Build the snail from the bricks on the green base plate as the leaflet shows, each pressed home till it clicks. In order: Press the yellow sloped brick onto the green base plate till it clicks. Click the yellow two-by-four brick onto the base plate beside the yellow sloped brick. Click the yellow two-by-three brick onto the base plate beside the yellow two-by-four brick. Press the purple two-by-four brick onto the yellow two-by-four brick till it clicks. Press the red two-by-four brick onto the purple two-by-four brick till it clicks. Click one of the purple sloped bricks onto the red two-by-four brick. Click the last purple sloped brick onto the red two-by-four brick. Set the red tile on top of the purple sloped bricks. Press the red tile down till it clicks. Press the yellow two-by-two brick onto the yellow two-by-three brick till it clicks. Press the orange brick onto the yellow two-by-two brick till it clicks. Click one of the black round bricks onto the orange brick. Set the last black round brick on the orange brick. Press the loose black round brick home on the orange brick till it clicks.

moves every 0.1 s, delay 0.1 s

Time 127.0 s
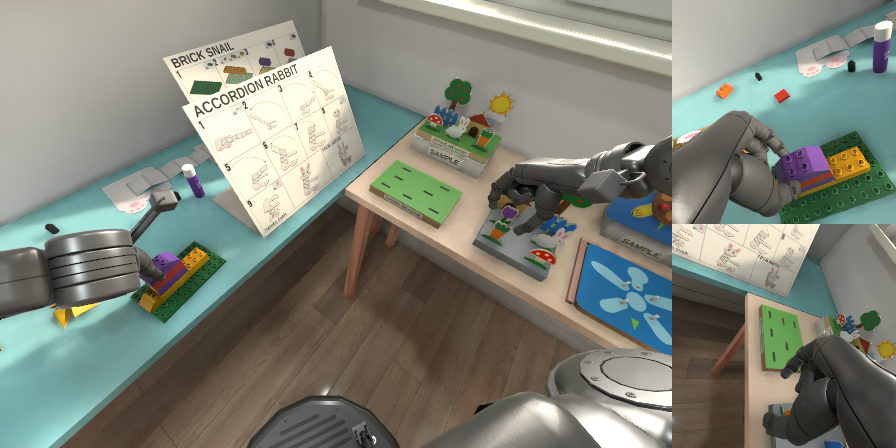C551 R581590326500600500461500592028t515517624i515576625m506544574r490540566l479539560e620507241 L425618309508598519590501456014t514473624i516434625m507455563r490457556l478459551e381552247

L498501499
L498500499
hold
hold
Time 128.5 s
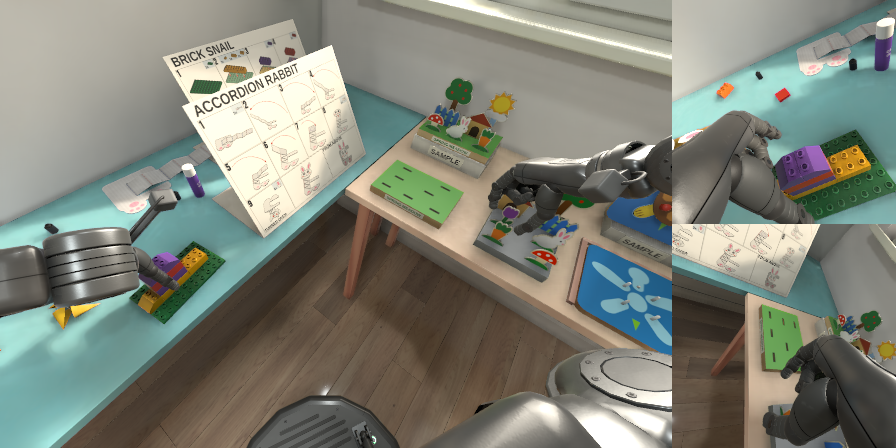C551 R581590326500600500461500592028t515517624i515576625m506544574r490540566l479539560e620507240 L425618309508598518590500456066t515508624i515397625m506457574r490460564l479460556e381552246

Ll500500502
Ll500500502
hold
hold
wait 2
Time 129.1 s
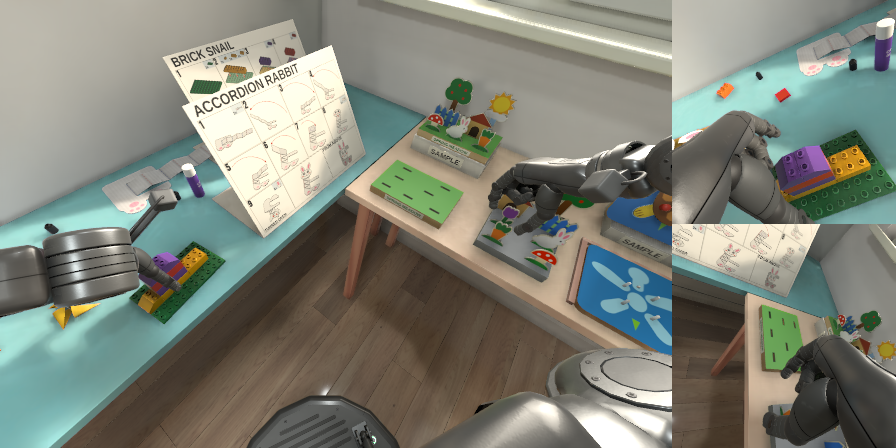C551 R581590326500600500461500592028t515517624i515576625m506544574r490540566l479539560e620507240 L425618309508598518590500456072t515512623i515395624m506457575r490460566l479461559e381552246

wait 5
L499490500t500489502i500505502
L497482501t500484502i500510502e501487498
L484482510498499501500t500484498i500511501
L470489519496498502500t500488493i500512498
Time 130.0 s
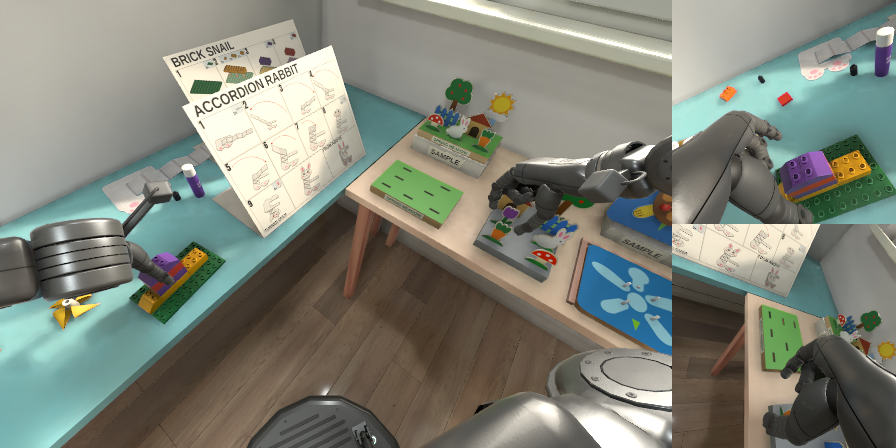C551 R581590326500600500461500592028t515517624i515576625m506544574r490540566l479539560e620508240 L424614309508598518590500456056t515501625i515402626m506457575r490460566l479461559e381550245

L459500526495497502500t500490486i500510492
L456508530495496502500t501490485i500512485
L454513530495496502500t500495491i501511485e502504505
L454515530495496502500t500496495i500505493e505505510
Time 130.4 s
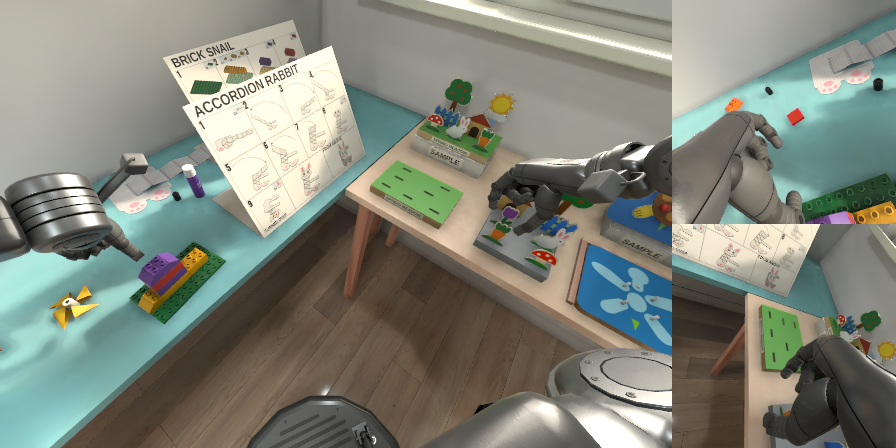C551 R581590326500600500461500592028t515517624i515576625m506544574r490540566l479539560e620507240 L408615320505599511592500461034t516486610i515418615m506457575r490460566l479461559e381549244

L456516529495496503500t500496498i500500503m500500499e507507513
L457518529495496503500t500499498i500500498m500499500e509509515
L459520528496497502500t500500501i500500499e511512518
L463522524497497502500t500498500i500504496m500500499r500500499l500500499e512514519
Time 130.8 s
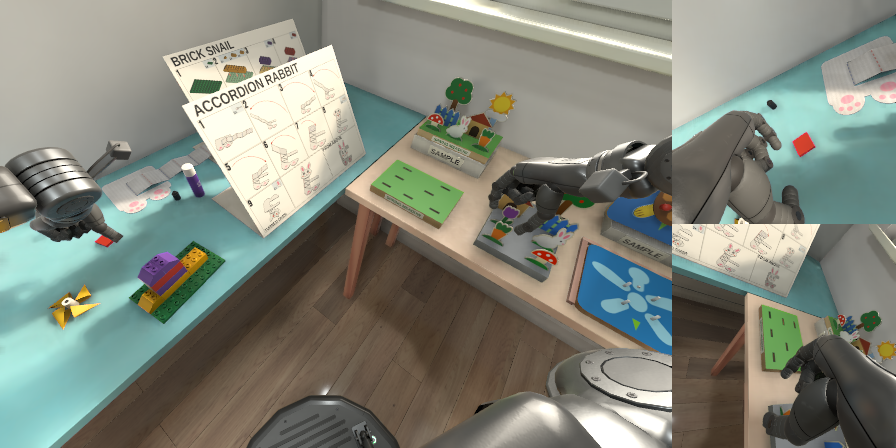C551 R581590325500600500461500592028t515517624i515576625m506544574r490540566l479539560e620507240 L391621331501600503594500465029t516483607i516422611m506457574r490460566l479461559e383551249

L473521517498498502500t500499499i500502498m499500500r499500500l500500501
L484517510499499501500t500499499i500501499l501500500
L493510504t501497499i501503498m500500498r500500499l501500499
Lt501500500i500500499m501500500r500500501l500501500
